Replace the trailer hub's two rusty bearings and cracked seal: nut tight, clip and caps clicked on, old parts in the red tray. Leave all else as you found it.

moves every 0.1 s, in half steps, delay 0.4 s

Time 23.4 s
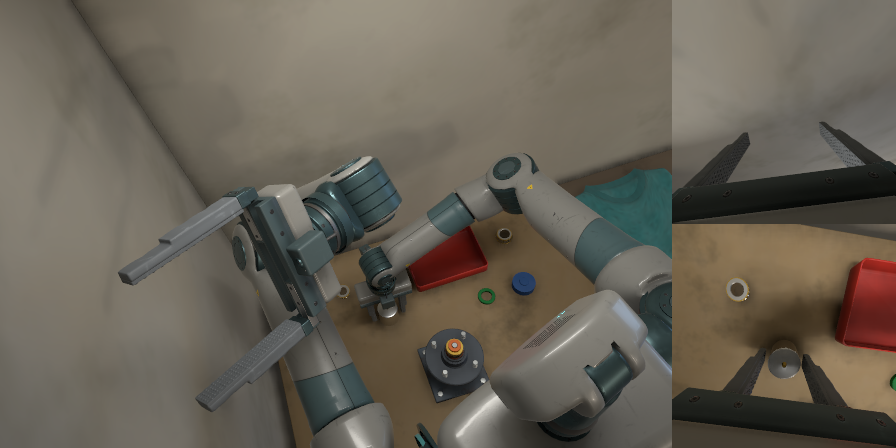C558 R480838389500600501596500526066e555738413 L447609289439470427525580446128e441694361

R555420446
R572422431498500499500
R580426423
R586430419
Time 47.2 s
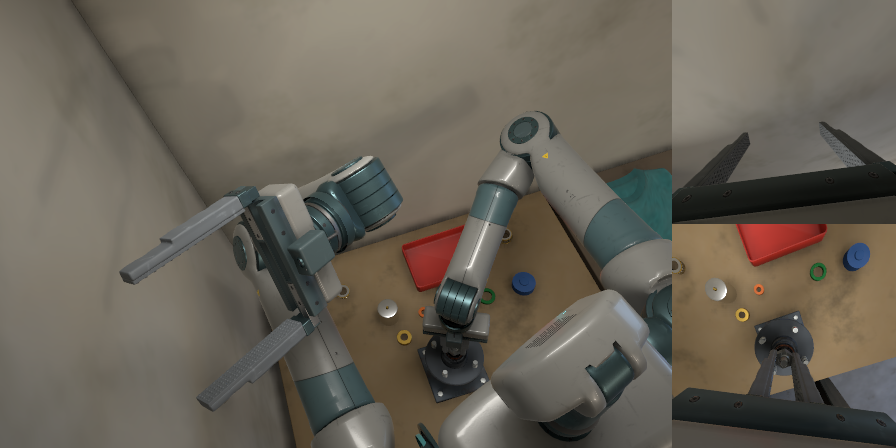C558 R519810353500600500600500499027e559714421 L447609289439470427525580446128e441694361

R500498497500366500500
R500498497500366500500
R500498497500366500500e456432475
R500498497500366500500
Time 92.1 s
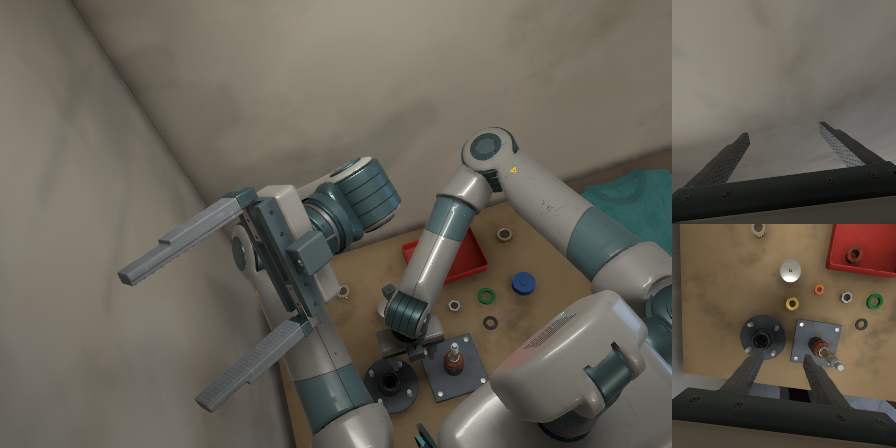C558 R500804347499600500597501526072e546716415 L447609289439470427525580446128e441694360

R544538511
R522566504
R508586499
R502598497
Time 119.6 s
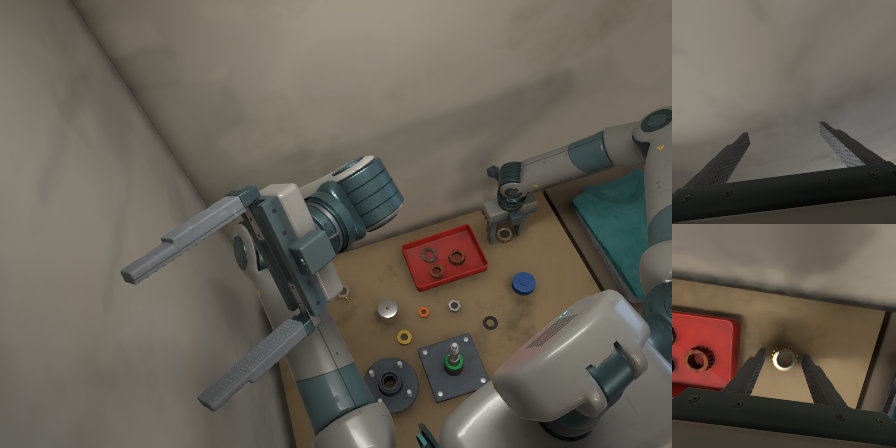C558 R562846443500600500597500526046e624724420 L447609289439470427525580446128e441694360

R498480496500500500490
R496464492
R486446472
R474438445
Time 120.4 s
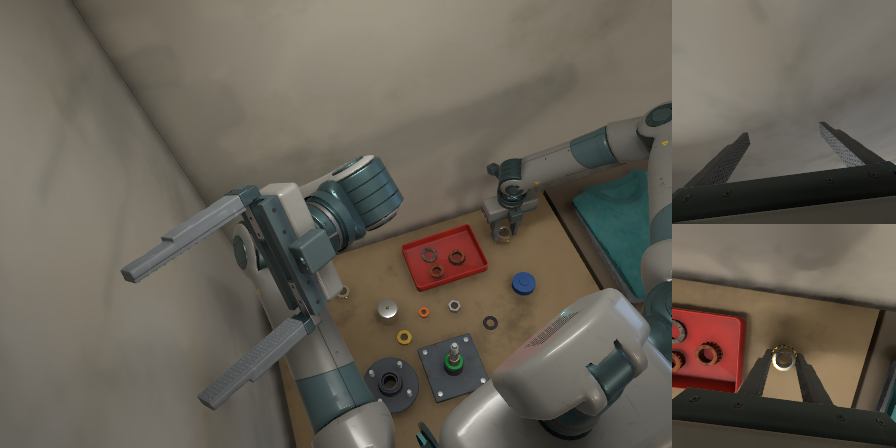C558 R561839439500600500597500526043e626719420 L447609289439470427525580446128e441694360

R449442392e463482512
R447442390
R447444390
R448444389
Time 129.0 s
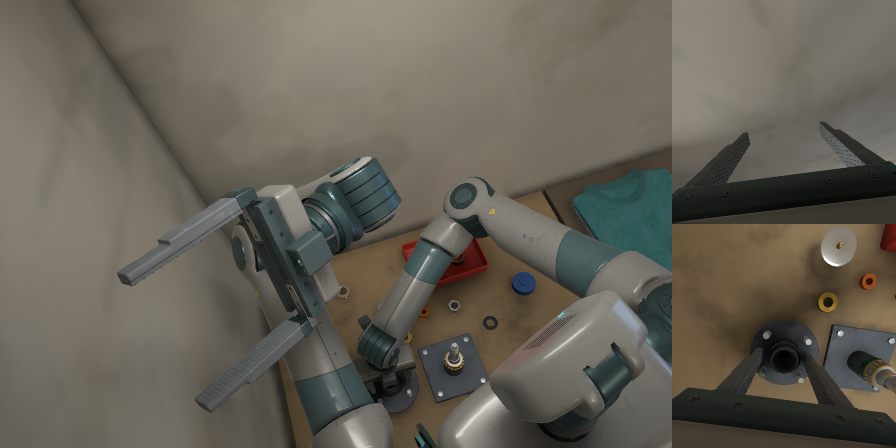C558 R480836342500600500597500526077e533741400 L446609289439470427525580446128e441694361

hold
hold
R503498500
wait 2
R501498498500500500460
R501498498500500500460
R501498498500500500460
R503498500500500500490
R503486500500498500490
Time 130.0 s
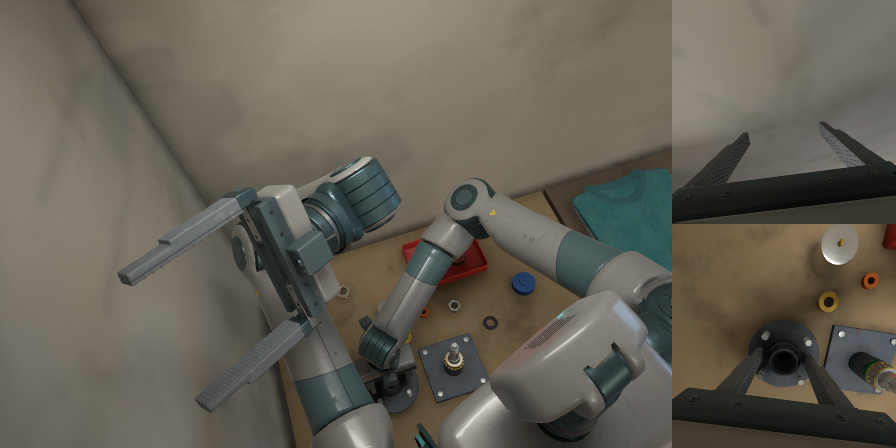C558 R480837342500600500597500526077e534741401 L447609289439470427525580446128e441694361

R503464500500498500490
R504432501
R504398498
R511372498e500422527
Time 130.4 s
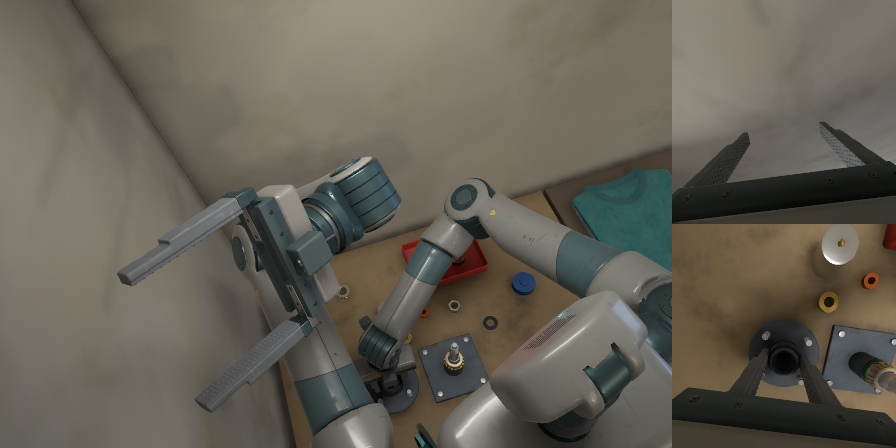C558 R480837342500600500596500526057e534741401 L446609289439470427525580446128e441694360

R519368502e506420529
R526372505e513416532
R536382509e524420535
R546388512e532422537
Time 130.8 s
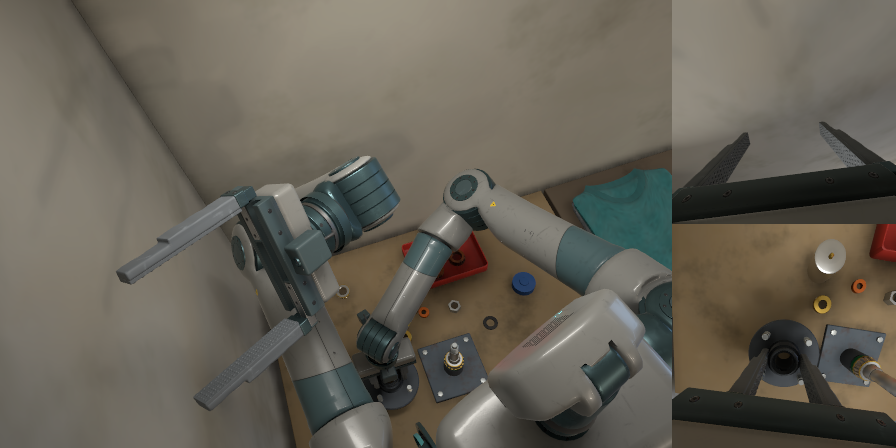C558 R481824342501600500596499527057e533733404 L446609289439470427525580446128e441694361

R556394515e541430536
R570402517500502500500e553432540
R580412520e563440540
R590426523e573442540
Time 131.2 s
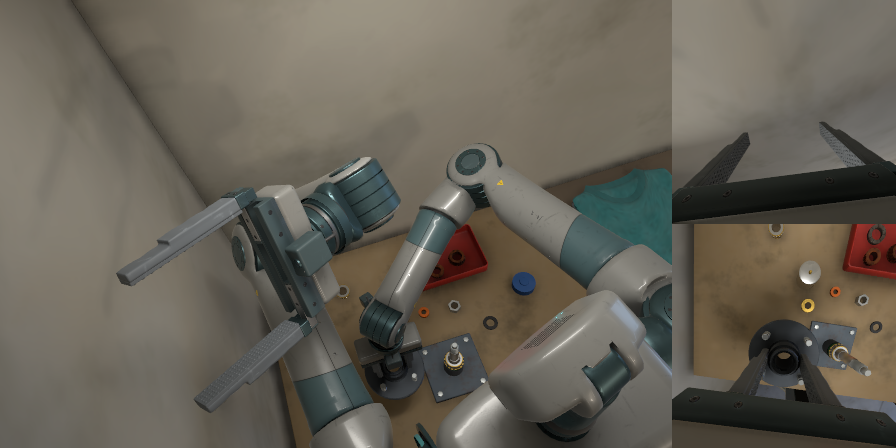C558 R486804344500600500596500527057e536719409 L446609289439470427525580446128e441694361

R598440526e583450540
R600460527e588472539 Le497508500
R599484524e589494534 Le497510500
R582502521e578506526 Le498506499
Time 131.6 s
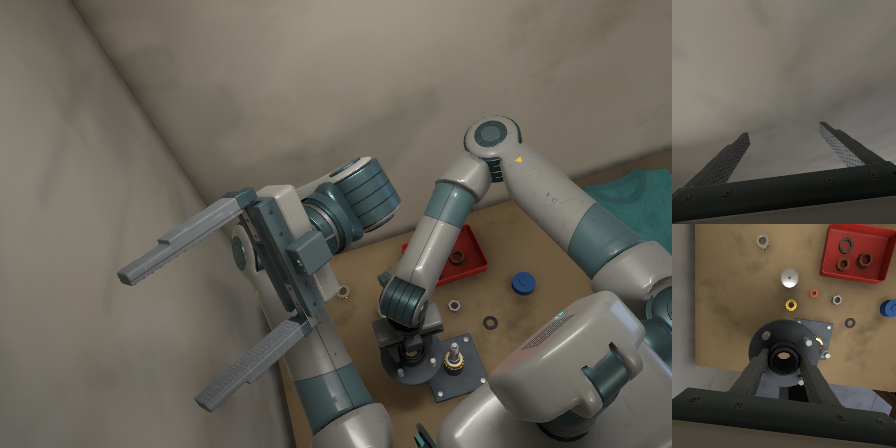C558 R499790347500600500596500526057e546709416 L446609289439470427525580446128e441694360

R558514513e555512516 Le498504499
R529512504e531512508
R511504498e515506504
Re506492502
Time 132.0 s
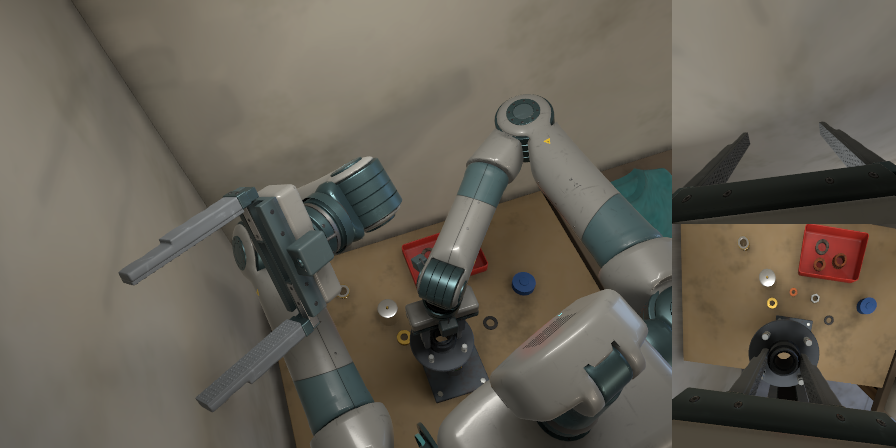C558 R515787352500600500596500526057e560707421 L447609289439470427525580446128e441694361

hold
hold
hold
hold
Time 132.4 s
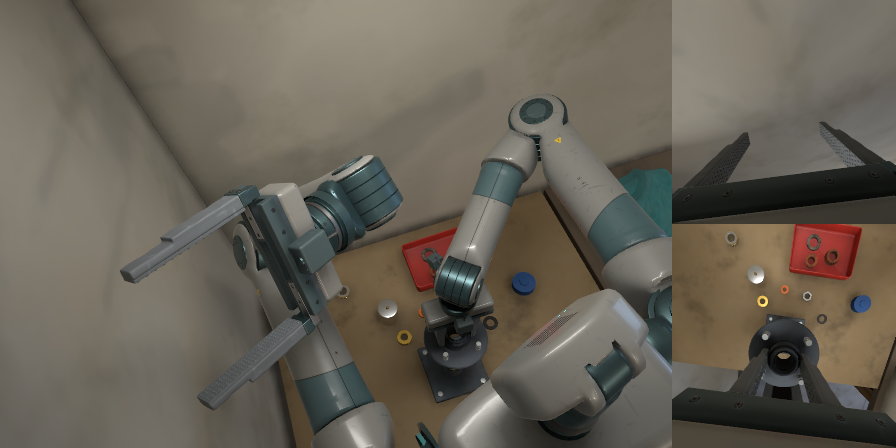C558 R519790353500600500597500526057e564709422 L447609289439470427525580446128e441694360

R501500498
R502510497
R502524497
R501532496
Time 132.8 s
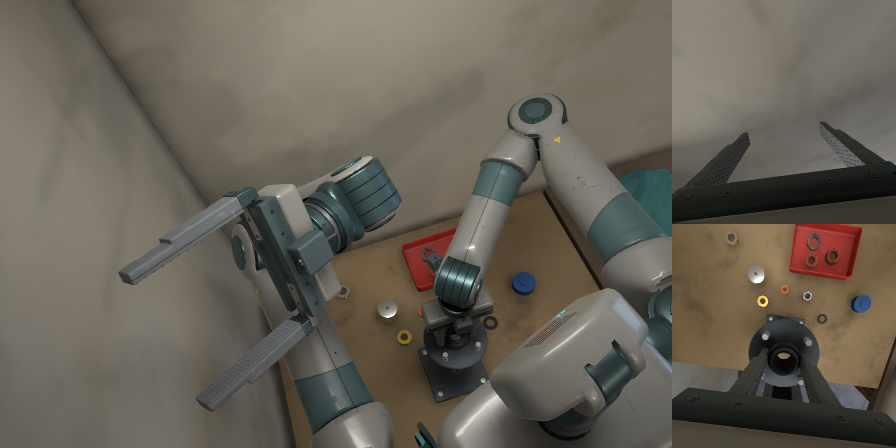C558 R519790353500600500597500526057e564709422 L447609289439470427525580446128e441694360

R501542496
R501548498
R502550497
R501550498e508540496
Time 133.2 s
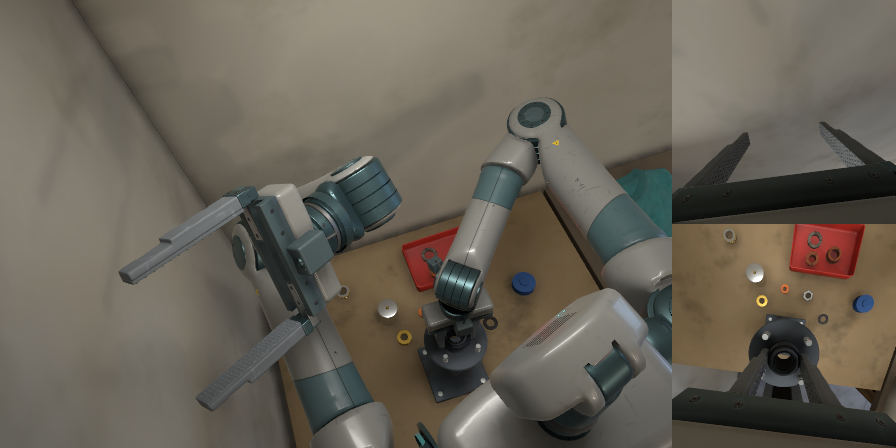C558 R519795353500600500597500526057e564713422 L447609289439470427525580446128e441694360

R501548496e506540495
R501548496e506536495
R502546497e508534493
R501544498e508532493
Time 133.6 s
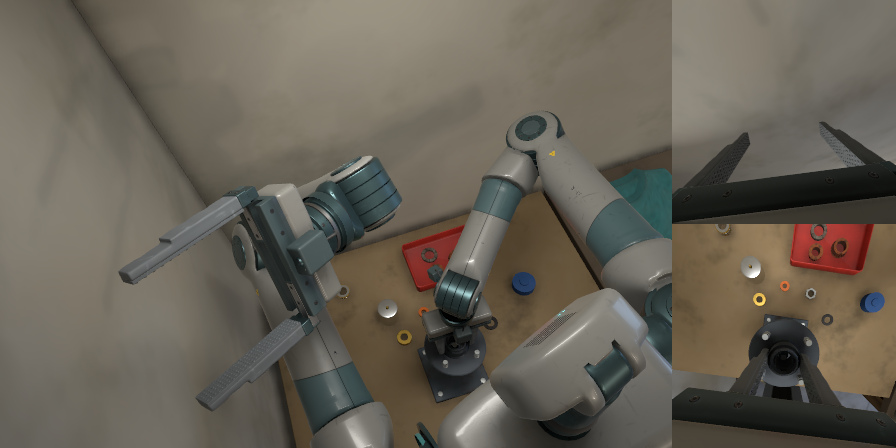C558 R519806353500600500597500526057e565722421 L447609289439470427525580446128e441694360

R501536498e506526495
R501524498e505516496
R502508497e504506498
Re503500500
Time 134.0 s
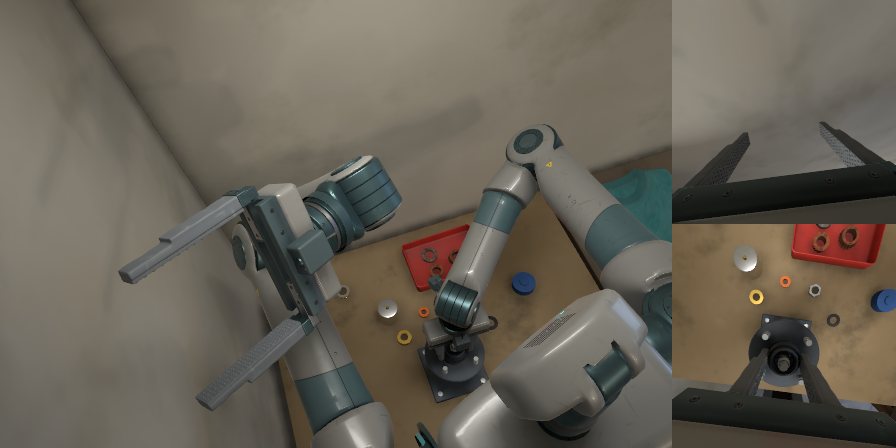C558 R519816353500600500597500526057e566730420 L447609289439470427525580446128e441694360

Re502496501
Re502494501
Re502494501
Re502494501
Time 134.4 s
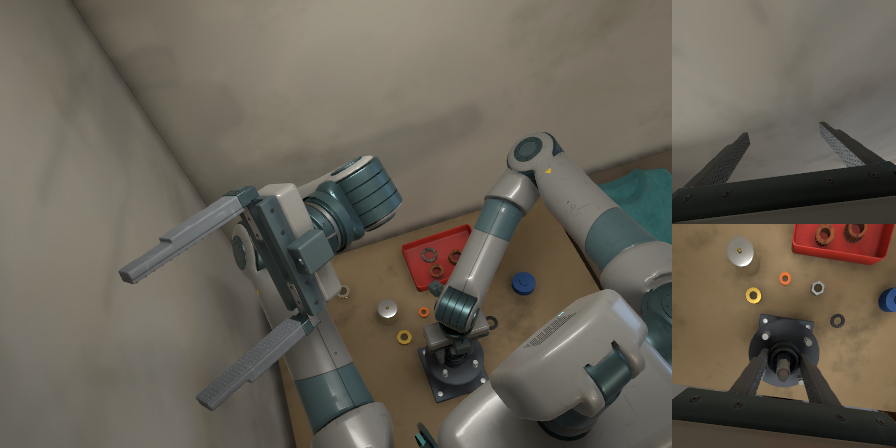C558 R519821353500600500596500526057e567733419 L447609289439470427525580446128e441694360

Re502494501
R501502498500500500515e499494502
hold
R501502498
hold
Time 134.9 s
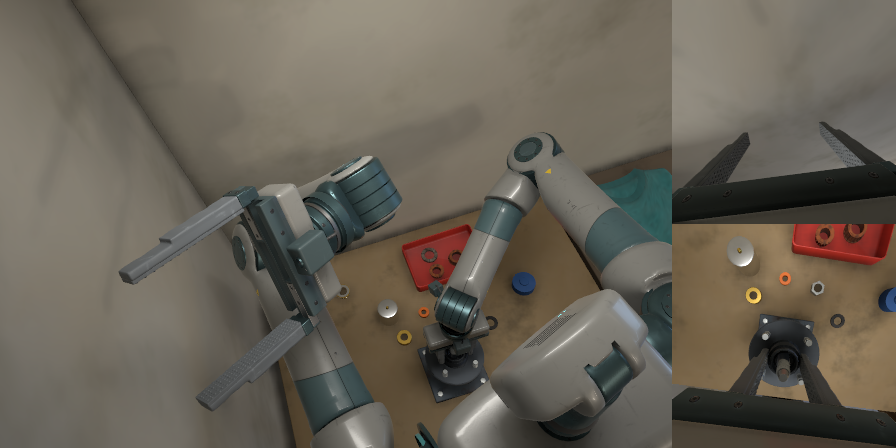C558 R519821353500600500597500526057e567733419 L447609289439470427525580446128e441694360

R501496498
R501476498
R501452498
R501422498
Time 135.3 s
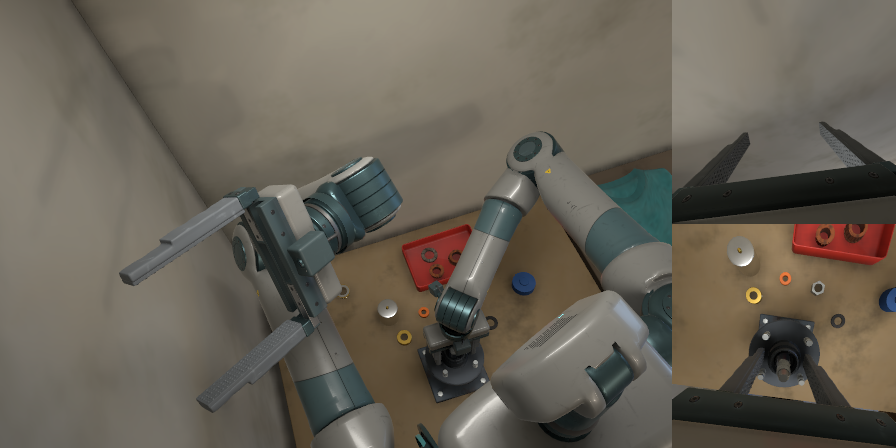C558 R519821353500600500597500526072e566732419 L447609289439470427525580446128e441694360

R500406497
R493412502
R484434511
R459468532
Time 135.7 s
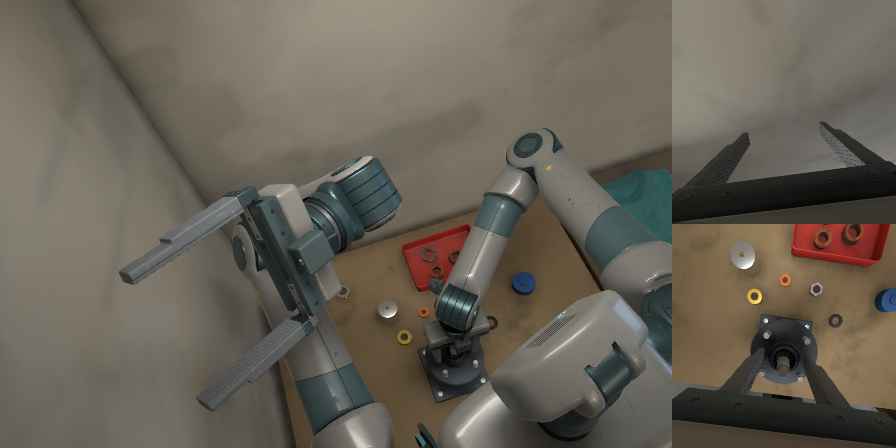C558 R519814353500600500597500526072e566728420 L447609289439470427525580446128e441694360

R432496554e496474502
R410520570e488486499
R401532578
R397540580
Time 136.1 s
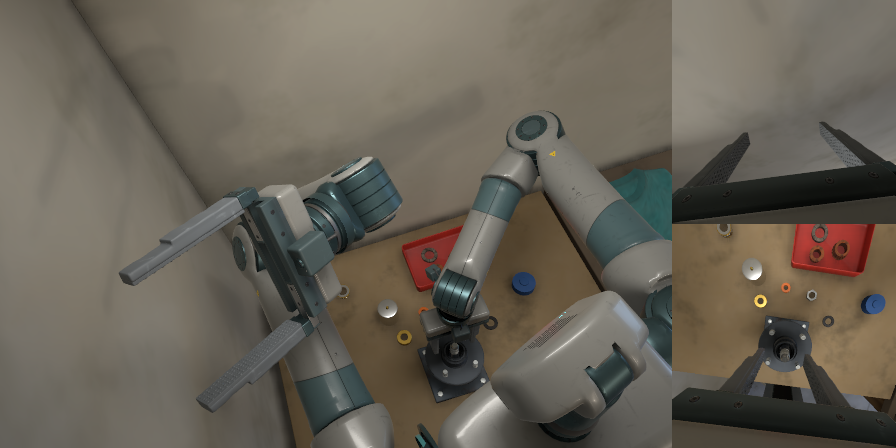C558 R516802355500600500596500526072e565718422 L447609289439470427525580446128e441694360

R397544580
R398546579
R401550578
R401552578
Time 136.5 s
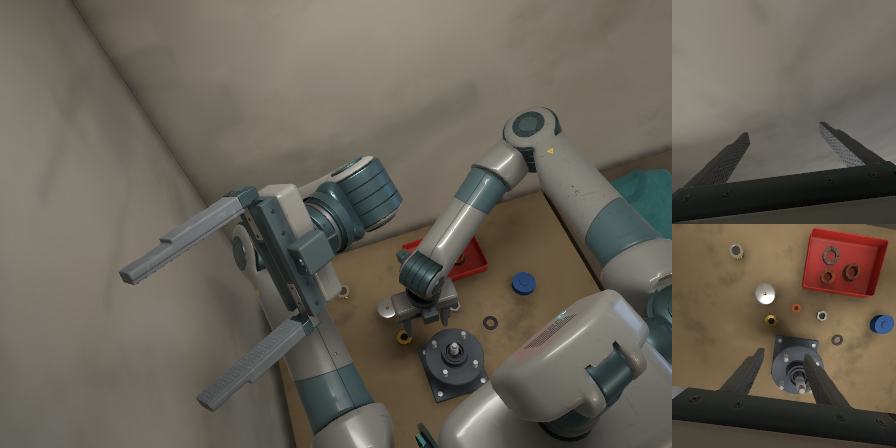C558 R500807368501600500596499526072e561717421 L447609289439470427525580446128e441694360

R400554580
R400556577
R402558577
R404560575
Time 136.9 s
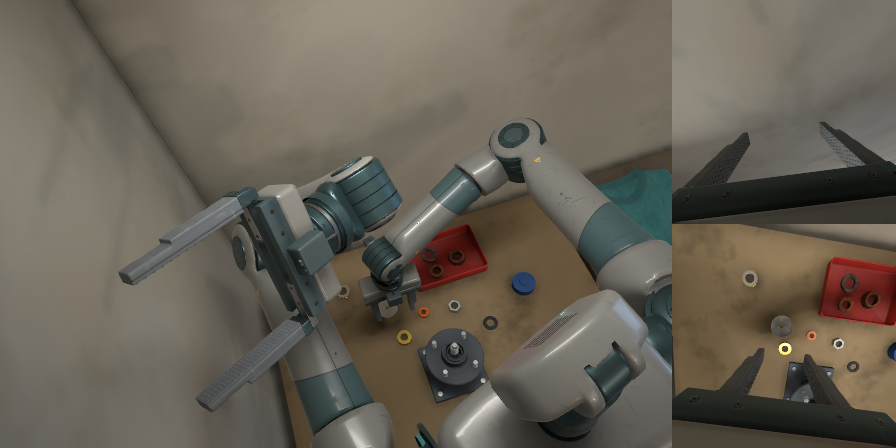C558 R482815382501600499596499526072e554722417 L447609289439470427525580446128e441694360

R408564573
R419562564
R432558554
R452548537
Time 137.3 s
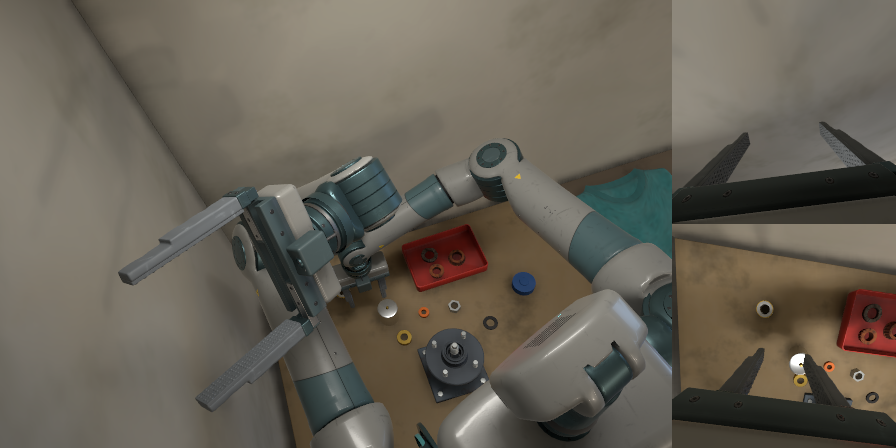C558 R464825396501600499597499526072e543728411 L447609289439470427525580446128e441694361

R470538523
R487522510
R498510503
hold
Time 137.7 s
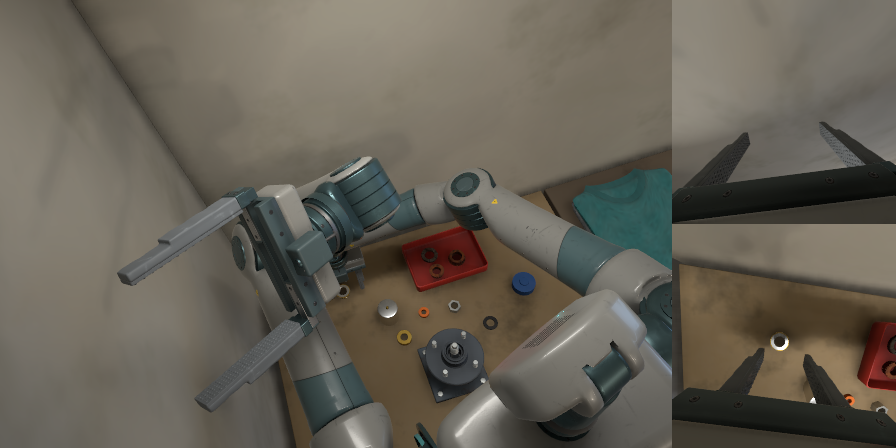C558 R452836406501600499597499526072e530736400 L446609289439470427525580446128e441694361

hold
hold
R502510501500500500487
R500520503
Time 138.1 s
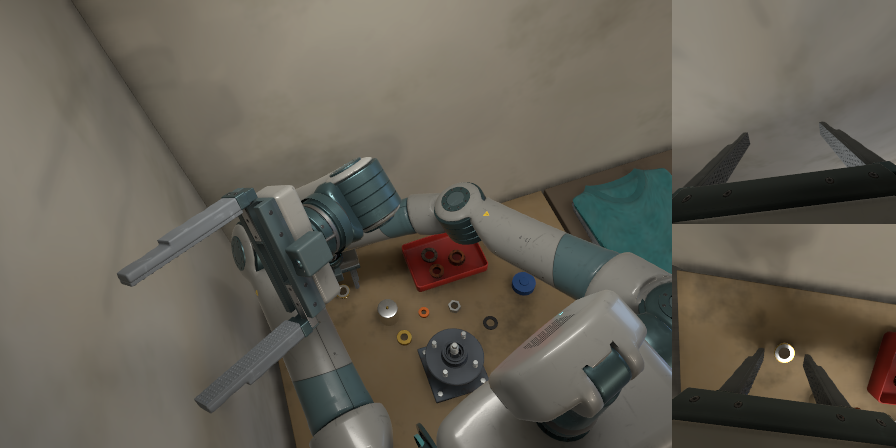C558 R450839407500600500596500526072e528739397 L447609289439470427525580446128e441694360

R502526501
R503524500
R503516500502500501500
R503506500
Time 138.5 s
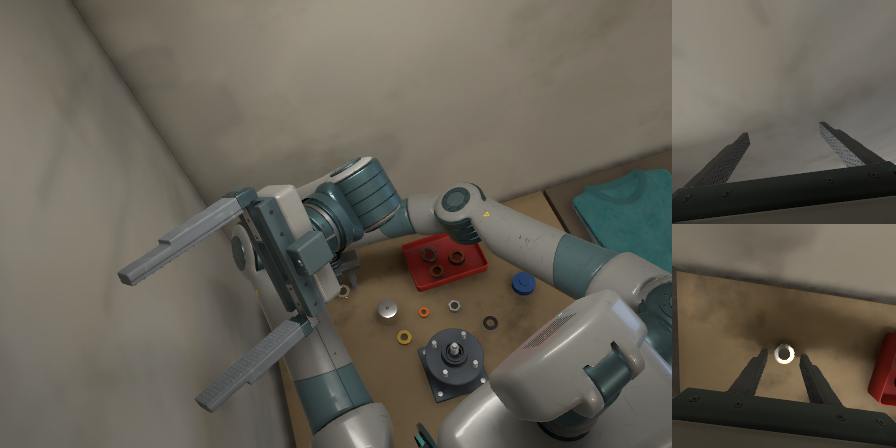C558 R450841408500600500596500526059e527740396 L447609289439470427525580446128e441694360

hold
hold
hold
hold
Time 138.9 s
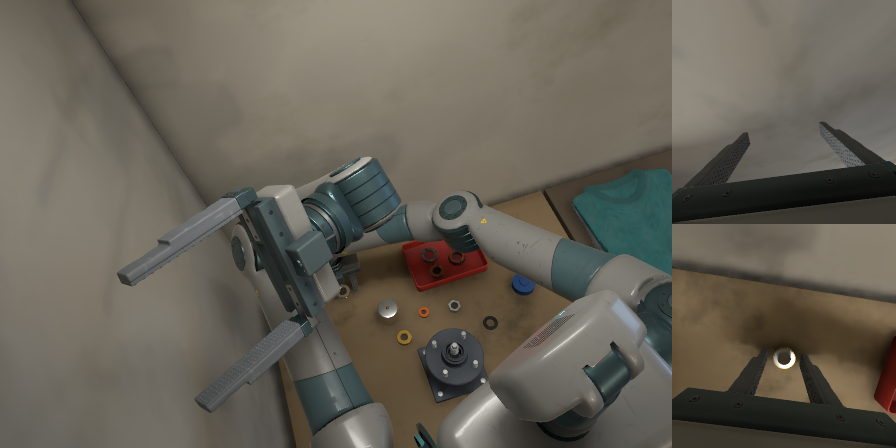C558 R449844408500600500596500526059e527742394 L446609289439470427525580446128e441694360

R502496497500500500460
R502496497500500500460
R504498498500500500460
R503498500500500500490
R504488498500500500490
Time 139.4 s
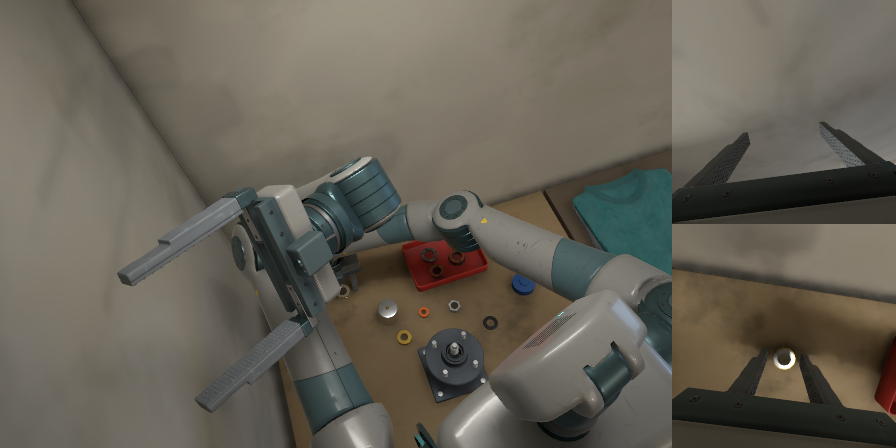C558 R450844408500600500596500526048e527742394 L446609289439470427525580446128e441694360

R505472496500500500490
R514454488
R535440474
R559432454
R577428440
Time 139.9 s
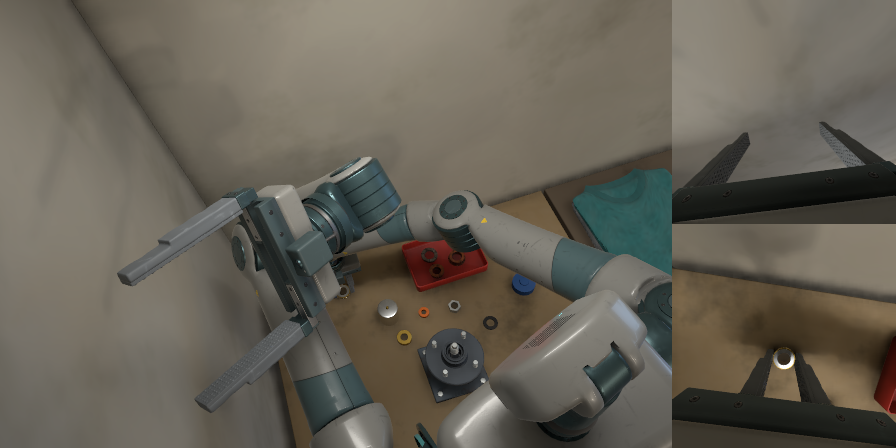C558 R450843408500600500597500526039e527741395 L446609289439470427525580446128e441694360

R589428432
R592430427
R594434425
R594436425
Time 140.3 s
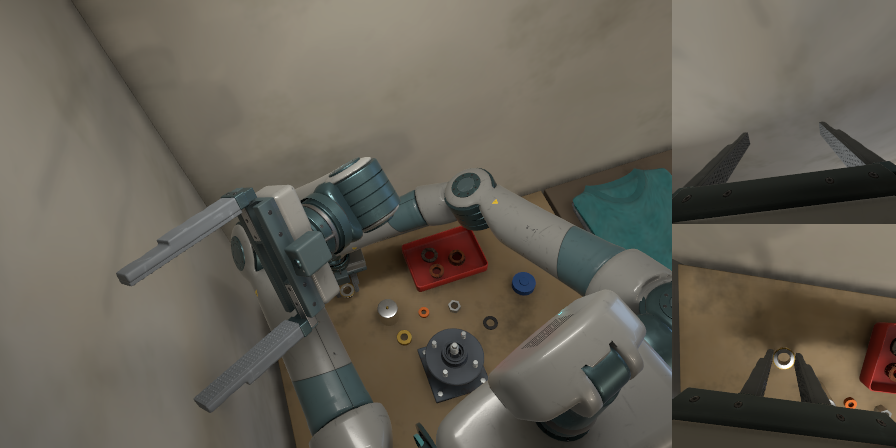C558 R457832402500600501596500526039e537733406 L446609289439470427525580446128e441694360

R594440425
R595440424e553462530
R595442424498500499500e546464525
R596444422e542464521
